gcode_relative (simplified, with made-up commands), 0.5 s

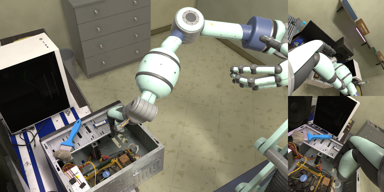R 654 -363 863, 16 -3 -99, 13 -99 6, 0, tips 21 44 80, 17 48 125, 6 44 75, -10 40 67. L 395 -113 1245, 23 -96 -18, -92 -27 27, 96, tips 15 12 123, 21 -106 124, 4 -106 125, -13 -107 122. Camera 849 216 1598, -35 -64 -68, -87 49 -1

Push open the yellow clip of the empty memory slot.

T1 G91 G1 X3.5 Y0.3 Z-23.0
